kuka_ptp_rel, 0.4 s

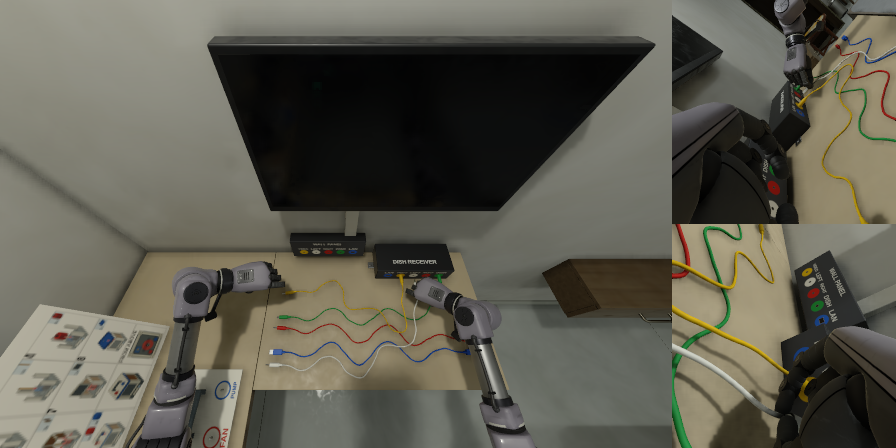R joints -3 21 102 57 -58 -76, 488 -283 28, 44 0 -90, 39 90 19, 0, tips 14 39 107, 21 53 110, 5 45 62, -12 43 55, -28 40 51. L joints 7 19 113 69 -85 -70, 476 189 143, 31 -27 -91, -8 95 -30, 10, tips 16 -29 108, 22 -64 109, 5 -43 74, -11 -40 66, -27 -38 59. Torso joints 466. Base. Head 0 55. Camera 232 0 809, 57 0 -82, 0 -100 0

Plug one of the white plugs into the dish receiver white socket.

R: PTP_REL {A1 1.91, A2 -0.38, A3 -1.49, A4 0.07, A5 -1.93, A6 -0.23}
L: PTP_REL {A1 -0.06, A2 -0.03, A3 0.06, A4 -0.03, A5 0.00, A6 0.01}
L: GRIP(10.1)
